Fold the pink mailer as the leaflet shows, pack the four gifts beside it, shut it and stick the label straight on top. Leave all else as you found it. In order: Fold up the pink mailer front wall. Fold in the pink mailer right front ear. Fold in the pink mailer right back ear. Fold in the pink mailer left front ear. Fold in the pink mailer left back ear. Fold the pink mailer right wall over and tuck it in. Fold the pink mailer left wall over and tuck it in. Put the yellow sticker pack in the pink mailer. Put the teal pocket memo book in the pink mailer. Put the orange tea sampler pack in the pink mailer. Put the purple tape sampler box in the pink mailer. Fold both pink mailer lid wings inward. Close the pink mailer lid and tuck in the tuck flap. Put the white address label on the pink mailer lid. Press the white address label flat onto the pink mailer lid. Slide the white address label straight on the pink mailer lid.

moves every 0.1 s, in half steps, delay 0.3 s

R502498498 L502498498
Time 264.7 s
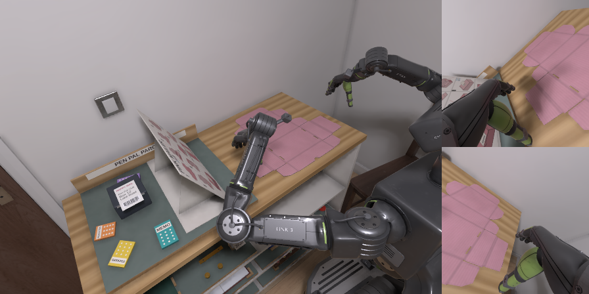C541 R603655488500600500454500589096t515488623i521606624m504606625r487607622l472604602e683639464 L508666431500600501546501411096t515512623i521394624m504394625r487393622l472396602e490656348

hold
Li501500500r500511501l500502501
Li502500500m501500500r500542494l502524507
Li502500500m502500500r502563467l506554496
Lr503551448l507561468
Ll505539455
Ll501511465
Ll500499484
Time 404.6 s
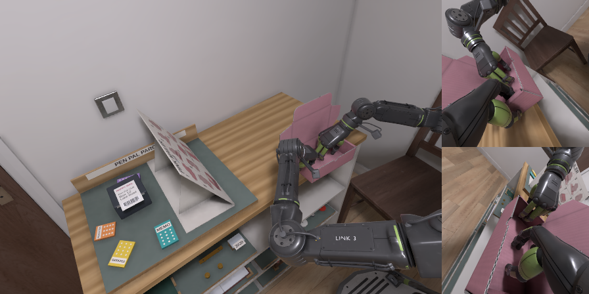C541 R582691444492598516407498464039t515520624i523574625m507574626r490540566l478539560e680657439 L555688427488596525416504445006t514464624i523443624m506442625r490457555l478458551e524652332

L502522498
hold
L499522496t500497499
Ri502510501
Lr500500502
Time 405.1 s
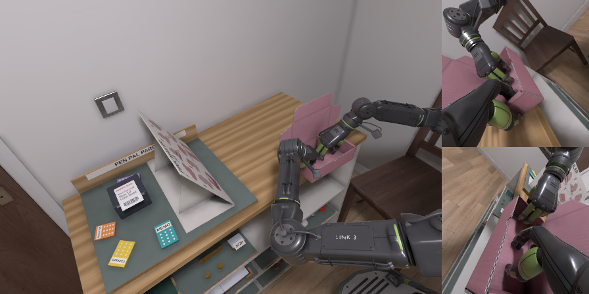C541 R582691444491598516407498464040t515520624i524575626m507574626r490540566l478539560e680657439 L556688428488596525416504446017t513470624i523439624m506438625r490457554l478458551e524653333

Lt501496499r500500503
hold
Lt501496499
Lt501495499
L499520496t501502499i500494501m500494500r500502505l500500501
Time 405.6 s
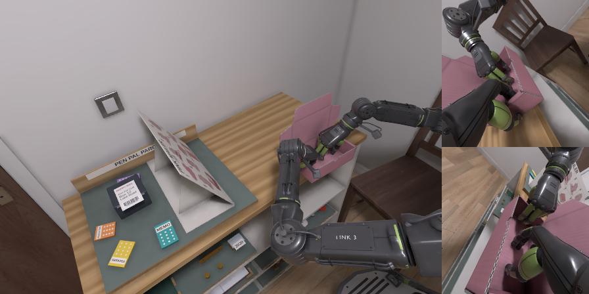C541 R582691444491598516407498464040t515520624i524575625m507574626r490540566l478539560e680657439 L556689428488596525416504446017t513470624i523440624m506438625r490457554l478458551e524653333

Ri502509501 L499512496t502511499i501486501m500487500r500502510l501502504
L501504496t502513500i501486501l501503504
L500498498t501511501m500492501r499501514l501501504
L500494498t500505501r499500512l500500503
L502490498r499499510l500500503
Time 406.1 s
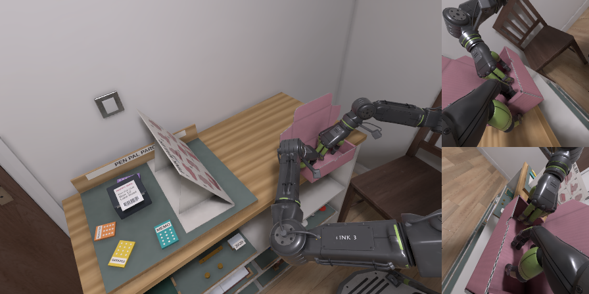C541 R582691444491598516407498464040t515519624i524575625m507574626r490540566l478539560e680657439 L557688428488596525416504446025t514473623i523434625m506432625r490458557l478459552e524653333

L504490499r500499506
L504492501t500499500r500499504l500500502e497490505
L504492499r500500498
L502494500r500501496l501500501
L504498499r500501495
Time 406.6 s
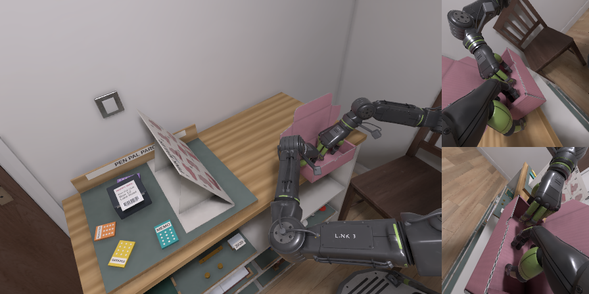C541 R582691444491598516407498464040t515519624i524574625m507574626r490540566l478539560e680657439 L557686428489596524416504446044t515483624i524425625m506424626r489459573l478461558e524651334

Lr500500497
L502498500r500500498
Lr500500498
hold
R503512495 L500500498t500494500i500506500m500507500r500500498
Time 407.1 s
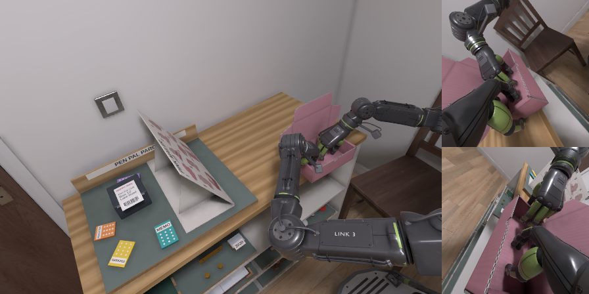C541 R582691444491598516407498464040t515519624i524574625m507574626r490540566l478539560e680657439 L558685428489597523416503445043t515482624i524425625m506424626r490459569l479461559e524650334

R503488495 L495504495t500488500i500512500m500513500
R501460496 L491508491i500512500m500513500
R500436498i500499500 Lt500489500i499512500m500513499
R510428498500502500500i498493499 Lt500490500i499505500m500506499
R551432504499508506500i498492499 L504496497t500495500i500505500m500505500
R595440511498516511500 Lt500496500i500504500
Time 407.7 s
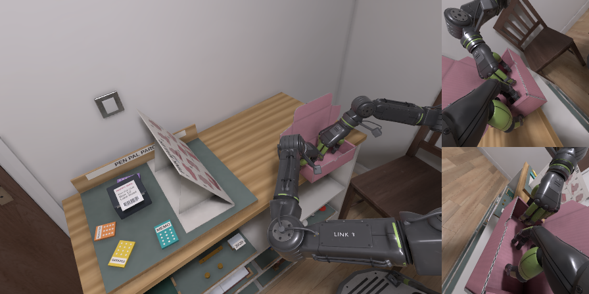C541 R582687444493598516407499464044t515519624i526583626m507574626r490540566l478539560e680656440 L557686427489597523416503445023t515473624i524435625m506435626r490459567l479461559e523650333

R615446512494524513500e624484500 L504498499t501494498i500504499m500503499
R616452504492528513500i500499500e626486488 L502498500t502479492i498509496m499509495r500500497l500500498
R615462486488536512500e627488473 L494498501t504468484i497514493m499515491
R614474467482544513500e635482458 L486498502t503473487i497512494m499513493r500500497l501500497
R612482456480552513500 L477498506500498500500i498513495m499514493r500500497
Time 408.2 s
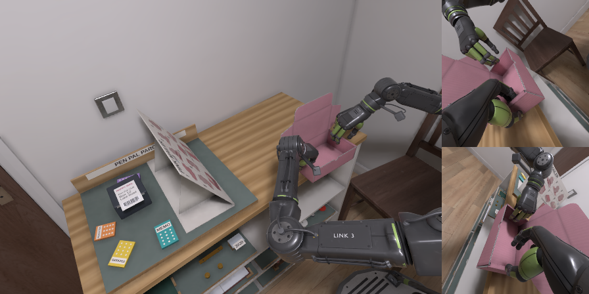C541 R595672445489598516404494472040t515519624i524575625m507574626r490540566l478539560e697650442 L556686427489597523416504446009t515466625i524443626m506442626r490459567l479461559e523650333

R606488453480552511500 L467498509500496500500t504473488r500500497l501499498
R566492467485532508500 L458498513500496500500t504474488r500500497l500500498
R520496487494512503500 L450498516500494500500t504475489i497512495m499513493r500500497l500500498
R498500498 L446500517500494500500t503478491i497510496m499512494l500500498
L448500516500494500500t503480492i498508497m500511495r500499497l500499498
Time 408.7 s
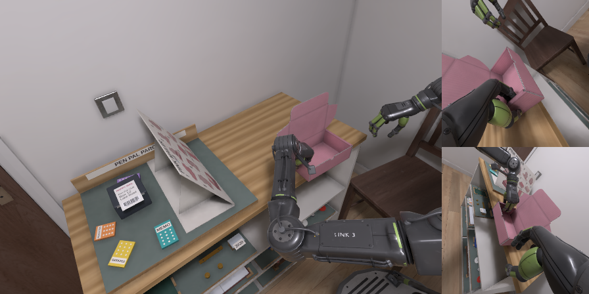C541 R629663437480598507404480517040t515519624i524574625m507574626r490540566l478539560e735642429 L552686429489597523417504445004t515462623i524444625m506443625r490460562l479460556e523650333

L456498513t503482493m500509496l500499498
L463496510502496502500t502483493i499508497r500499498
L473496506t502483494i499507497r500499498l500499499
L482498503t502484494l500499499
Lt503483494r500499499
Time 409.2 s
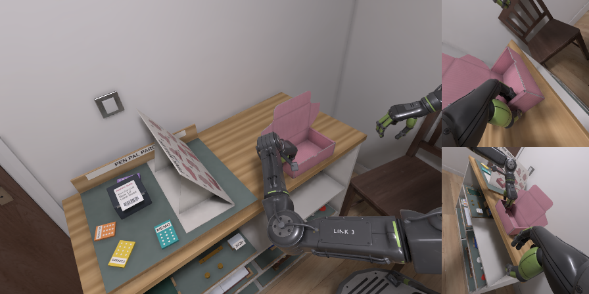C541 R631663436480598505405479523040t515519624i524574625m507574626r490540566l478539560e738640427 L539686433488597522419504441004t515463623i523444625m507443625r490459558l478460553e524649337

Lr500498499
Lt503481492i498507497m499510495
Lt503480492i498508497
L500498498
Lt503478491i498509496m500512494
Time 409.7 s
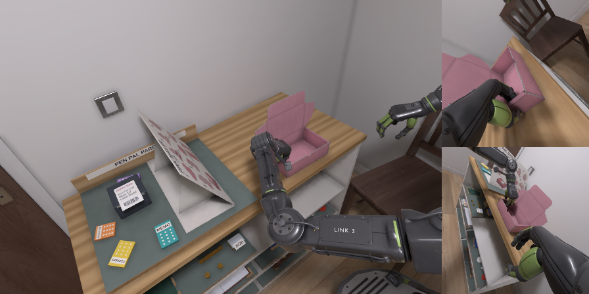C541 R632663435480598505405479523040t515519624i524574625m507574626r490540566l478539560e738640427 L534686435487596523420504440005t515463624i524445624m506443625r490458556l478458551e524648338

Li498510496
R499498496
hold
hold
Lt503479492i498509497m498511495
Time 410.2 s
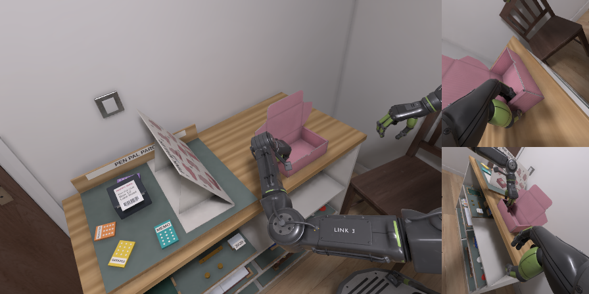C541 R632663435480598505405479523040t515519624i524574625m507574626r490540566l478539560e738640427 L534686435487596523420504440004t515463624i523444624m507443625r490457556l478458551e524648338

hold
Lt501490497i499504499m500506498
Lt501500500i501500500m501500500
Lt500502500i501498500m501498500
Lt500504499i500496499m501496499
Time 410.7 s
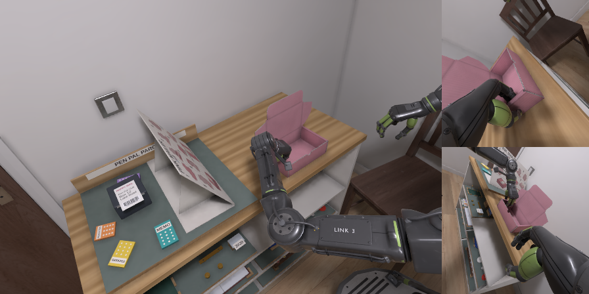C541 R631663435480598505405479523040t515519624i524574625m507574626r490540566l478539560e738640427 L534686435487596523420504440004t515463624i523444625m505443625r490457556l478458551e524648338

Lt500510500i500489500m501489500r500501502l500501501
Lt500516500i500484500m500485500r500504504l501503503
Lt500512501i500488501r500501505l500501504
Li500493500r500501503l500501503
Lr500499504l500499504
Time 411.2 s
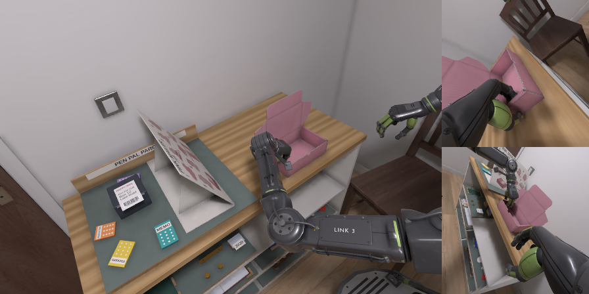C541 R631663435480598505405479523040t515519624i524574625m507574626r490540566l478539560e738640427 L534686435487596523420504440020t515471624i523436625m508435625r490457557l478459551e524648338

Ll501501504
Lr500499503l501501504
Lr500500502
hold
Lr500501501
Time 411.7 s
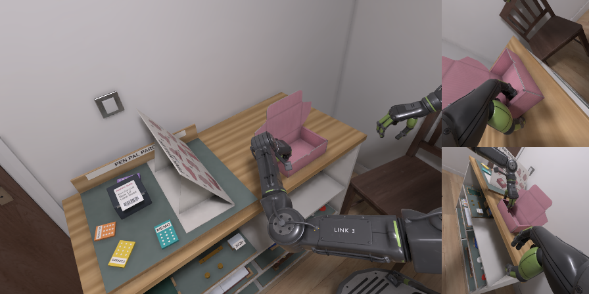C541 R631663435480598505405479523040t515519624i524574625m507574626r490540566l478539560e738640427 L534686435487596523420504440039t515480625i524426625m507426625r490458563l478461558e524648338

L502496500
L507492503r500501501
L507490503
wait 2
L502498498
hold
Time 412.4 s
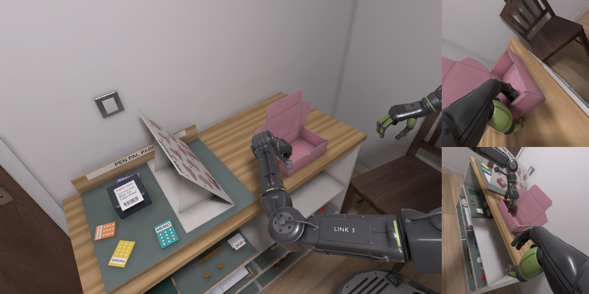C541 R631663435480598505405479523040t515519624i524574625m507574626r490540566l478539560e738640427 L535685436487596523420504440039t515480625i524426625m507426625r490460566l479461559e524648338

L500476498500498500500t500512500i500488500m499488500
L497438496500496500500t500521500i500480500m499479500
L489414484500488498500
L474414462501474496500m500490500
L456422440501458496500i500497500e470466430
L439432421501444494500e471466405
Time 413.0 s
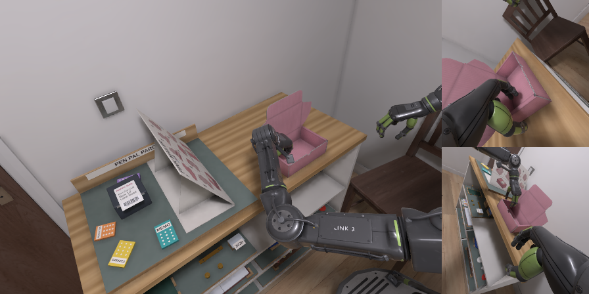C541 R631663435480598505405479523040t515519624i524574625m507574626r490540566l478539560e738640427 L534676435487596523422504438069t515495625i524411625m506411625r490460566l479461559e523646339

L431438410503436491500e477468394
L428438408502432489500e486468399
L428438408502430489500e493462406
L428438408502430489500
L430440408500432490500
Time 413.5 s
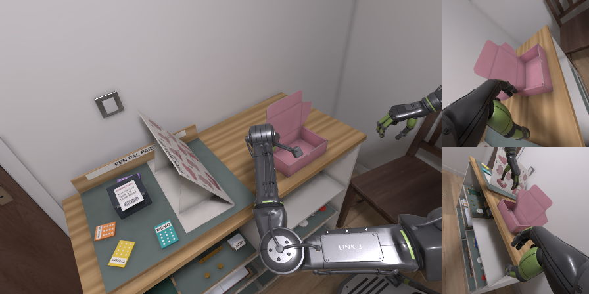C541 R631663435480598505405479523040t515519624i524574625m507574626r490540566l478539560e738640427 L519657416483597517459509409081t515501625i524405625m506405625r490460566l479461559e516636318

L430438408500432490500
L428438408501432492500
L428438408501432492500
L430438408503430491500
R502498500 L430438408503430491500
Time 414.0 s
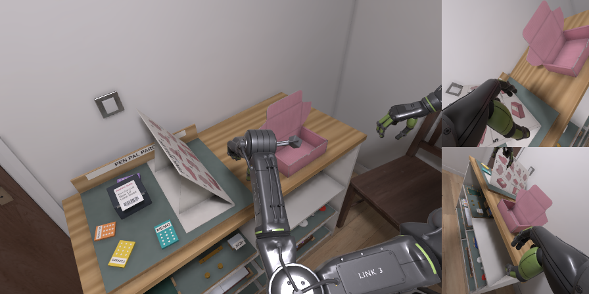C541 R631663435480598505405479523040t515519624i524574625m507574626r490540566l478539560e738640427 L499641391485598508524512404081t515501625i524405625m506405625r490460566l479461559e517627295

L428440408500432490500
L428440408500432490500
L428440408501432492500
L428440408501432492500e493480530
L431440410500432490500e490472540
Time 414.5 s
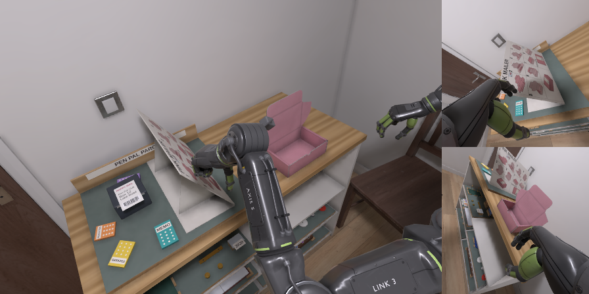C541 R631663435480598506405479523040t515519624i524574625m507574626r490540566l478539560e738640427 L479625365491600502579508439081t515501625i524405625m506405625r490460566l479461559e518621288

L431440410500432490500e490464548
L446454432499448492500
L477478467498474498500
L497494494496494501500
hold
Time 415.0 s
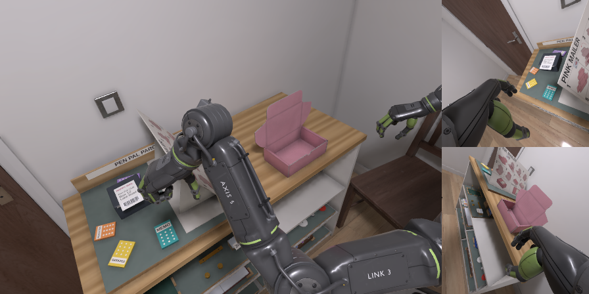C541 R631663435480598506405479523040t515519624i524574625m507574626r490540566l478539560e738640427 L461610342499600501600501494081t515501625i524405625m506405625r490460566l479461559e517615295

hold
B500502499
B501510495
B502521490
B502531486
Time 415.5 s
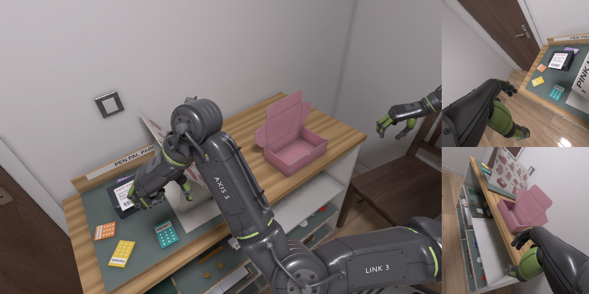C541 R631663435480598506405479523040t515519624i524574625m507574626r490540566l478539560e738640427 L457608338500600500600500505081t515501625i524405625m506405625r490460566l479461559e516613298

B503540482
B504548478
B505553475
R500498500 B505556474
B505558473
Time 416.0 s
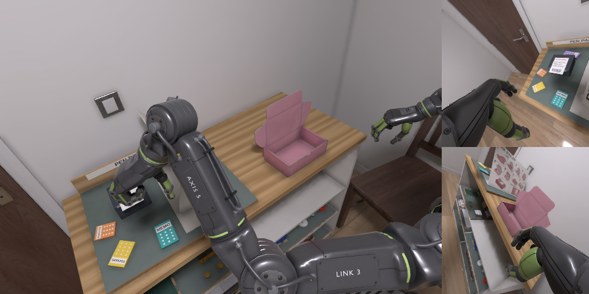C541 R623663429480598506406479527040t515519624i524574625m507574626r490540566l478539560e730640418 L444607341500600500600500500081t515501625i524405625m506405625r490460566l479461559e503613298

B505558473
B505555475
B505550477
B504543480
B503535483
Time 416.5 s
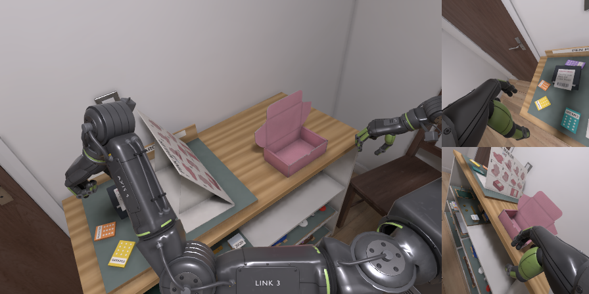C541 R604663417481598509409479537040t515519624i524574625m507574626r490540566l478539560e711640396 L417608348500600500599500490081t515501625i524405625m506405625r490460566l479461559e473613299

B502526487
B501516492
hold
hold
hold
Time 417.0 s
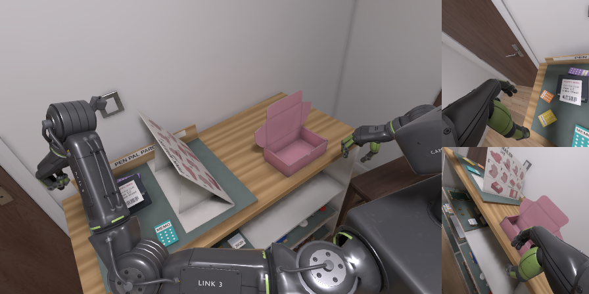C541 R591663411482598510412479543040t515519624i524574625m507574626r490540566l478539560e695640381 L401608354500600500599500483081t515501625i524405625m506405625r490460566l479461559e451613303

hold
hold
hold
hold
hold
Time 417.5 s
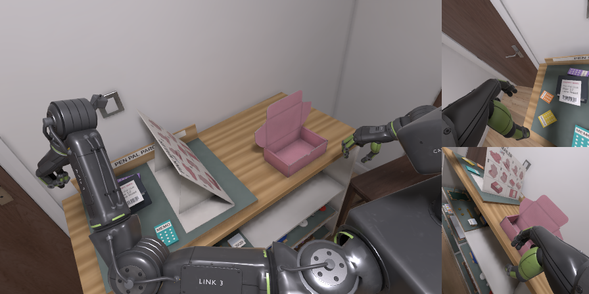C541 R592663411481598510412479543040t515519624i524574625m507574626r490540566l478539560e694640380 L401607354500600500599500483081t515501625i524405625m506405625r490460566l479461559e450613303

hold
L502546498
L497596496
L495616493
L497614492
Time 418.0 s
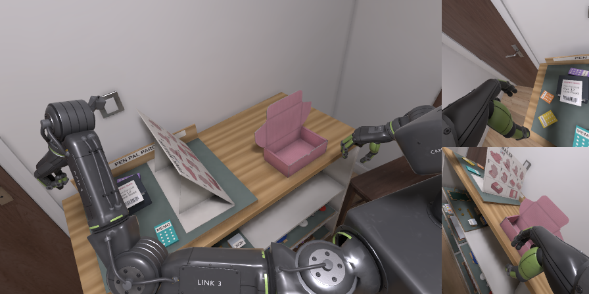C541 R591663411481598510412479543040t515519624i524574625m507574626r490540566l478539560e694640381 L401609355500600500599500483081t515501625i524405625m506405625r490460566l479461559e449613303

L499614494502500502500
L500612498
L498612498
L497612496
L497614496500500502500
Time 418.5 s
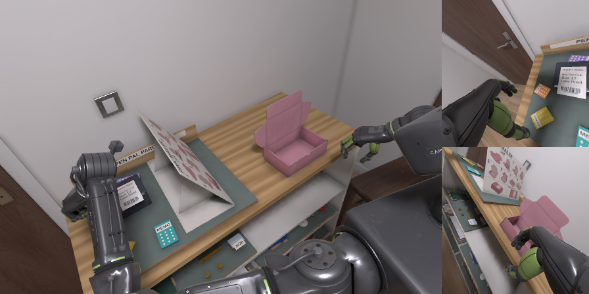C541 R591663411481598510412479543040t515519624i524574625m507574626r490540566l478539560e694640381 L399641353500600500598500483081t515501625i524405625m506405625r490460566l479461559e450620284

L497606496
L500564498
hold
L502496500
hold
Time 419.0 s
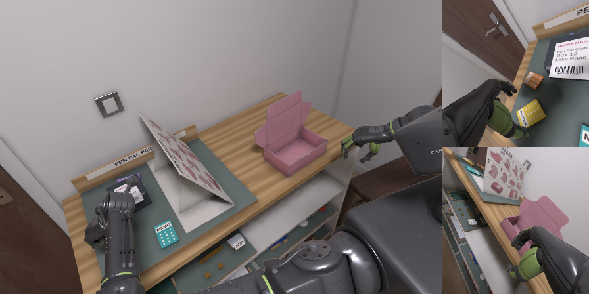C541 R591663411481598510412479543040t515519624i524574625m507574626r490540566l478539560e694640380 L398672353500600500598500483081t515501625i524405625m506405625r490460566l479461559e452620277

L502496500
hold
L502496500
hold
L502494500
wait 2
L502498500
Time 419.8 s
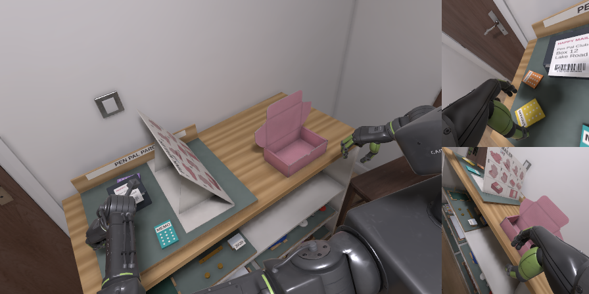C541 R591663411481598510412479543040t515519624i524574625m507574626r490540566l478539560e694640381 L398673353500600500598500483081t515501625i524405625m506405625r490460566l479461559e452620277

L504514497t500497500i500503500m500502500
L503544493t501485501i500508501m500507500r500500498l500499498
L503560493t500494501i500504501m500503500r499500500l500499500
L501558496t500502500i500499500m500499500r500500501l500500501
L502548500t500507499m500498500
L502534500
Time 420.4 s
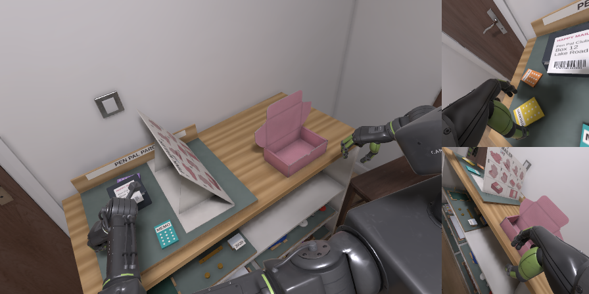C541 R591663411481598510412479543040t515519624i524574625m507574626r490540566l478539560e694640381 L398677352500600500598500483074t515497625i524409625m506408625r490460565l479461559e452620277

L502518500
L504506499
L504506499m500499500
hold
Lt500501500
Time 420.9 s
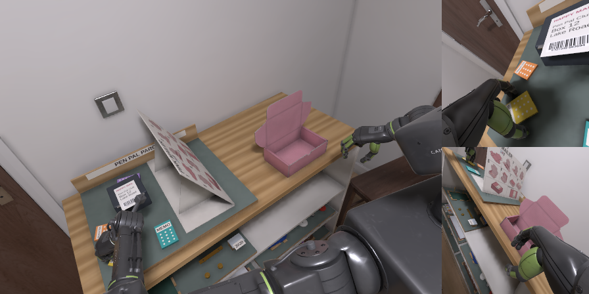C541 R591663411481598510412479543040t515519624i524574625m507574626r490540566l478539560e694640381 L398688352499600501599501483076t515499624i524408625m506408625r490460566l479461560e452622278

L502504500t500488500i500511500m500512501
L504500499
L504498499t500488500i500511500m500512500
Lt500490500i500511500m500512500
Lt500490500i500512500m500512500
Lt500499500i500500499m500500499
